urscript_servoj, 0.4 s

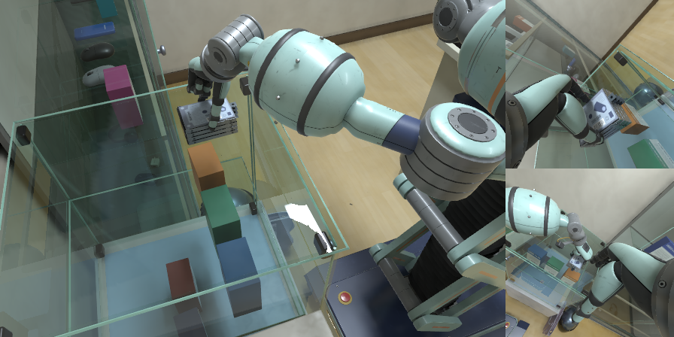R joints 8 132 38 116 -57 75 -134, 377 -251 269, 0 0 -100, 100 0 0, 96, tips 15 -12 123, 21 106 124, 4 106 125, -13 107 122. L joints 101 -15 -85 43 103 -59 -37, 602 -245 45, 27 0 -96, -2 100 0, 47, tips 14 -3 125, 15 -86 128, 6 -45 63, -10 -43 56. Torso joints 327. Camera 692 343 539, -19 -63 -75, -94 33 -4
servoj([0.1404, 2.3071, 0.6601, 2.0322, -0.9982, 1.3120, -2.3345]) # right
rq_move(0) # right
set_thumb([0.015, -0.012, 0.123]) # right
set_index([0.021, 0.106, 0.124]) # right
set_middle([0.004, 0.106, 0.125]) # right
set_ring([-0.013, 0.107, 0.122]) # right
servoj([1.7588, -0.2609, -1.4919, 0.7555, 1.7945, -1.0334, -0.6447]) # left
rq_move(129) # left
set_thumb([0.014, -0.003, 0.125]) # left
set_index([0.015, -0.086, 0.128]) # left
set_middle([0.006, -0.045, 0.063]) # left
set_ring([-0.010, -0.043, 0.056]) # left
set_torso([0.327])

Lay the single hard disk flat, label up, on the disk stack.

servoj([1.7589, -0.2621, -1.4908, 0.7530, 1.7950, -1.0355, -0.6459]) # left
rq_move(124) # left
set_thumb([0.013, -0.001, 0.126]) # left
set_index([0.015, -0.087, 0.128]) # left
